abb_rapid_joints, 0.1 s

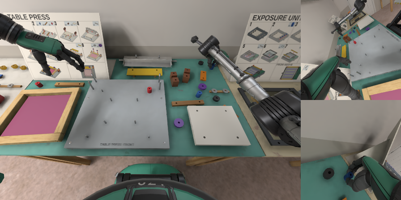R joints 63 29 -48 65 2 -87 81, 682 -364 27, 12 -21 -97, 48 -84 24, 12, tips 15 34 123, 24 60 125, 6 61 125, -10 41 58, -21 40 53. L joints 48 62 -17 94 100 -95 -53, 480 328 158, 0 0 -100, -26 97 0, 96, tips 15 12 123, 24 -105 124, 6 -106 125, -10 -40 66, -21 -39 60. Torso joints 221. Base. Head 0 46. Camera 144 0 440, 57 0 -82, 0 -100 0
T_ROB_R: MoveAbsJ [63.4,29.2,-47.9,64.6,2.4,-87.3,81.2], vmax, fine, tool0;
T_ROB_R: g_MoveTo 12.0;
T_ROB_R: Set_thumb [15.3,33.7,123.4];
T_ROB_R: Set_index [23.8,60.5,125.0];
T_ROB_R: Set_middle [6.3,60.8,124.6];
T_ROB_R: Set_ring [-9.6,40.8,58.1];
T_ROB_R: Set_little [-21.4,40.4,52.6];
T_ROB_L: MoveAbsJ [47.9,61.8,-17.1,94.4,100.4,-94.9,-53.3], vmax, fine, tool0;
T_ROB_L: g_MoveTo 96.0;
T_ROB_L: Set_thumb [15.1,12.3,123.0];
T_ROB_L: Set_index [23.9,-105.4,124.3];
T_ROB_L: Set_middle [5.9,-106.2,125.3];
T_ROB_L: Set_ring [-10.2,-40.1,65.9];
T_ROB_L: Set_little [-21.4,-39.3,59.6];
Set_torso [221.0];
Set_base [0.0,0.0,0.0];
Set_head [0.1,46.3];

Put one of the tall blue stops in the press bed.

T_ROB_R: g_MoveTo 0.0;
T_ROB_R: Set_thumb [17.3,54.7,115.4];
T_ROB_R: Set_index [21.8,49.5,121.1];
T_ROB_R: Set_middle [5.3,50.8,120.6];
T_ROB_R: Set_ring [-9.7,41.1,57.5];
T_ROB_R: Set_little [-21.4,41.4,51.6];
T_ROB_L: Set_thumb [15.1,12.0,123.1];
T_ROB_L: Set_index [23.1,-105.7,124.2];
T_ROB_L: Set_middle [6.0,-106.2,125.3];
T_ROB_L: Set_ring [-10.5,-41.0,66.5];
T_ROB_L: Set_little [-20.7,-38.8,60.3];
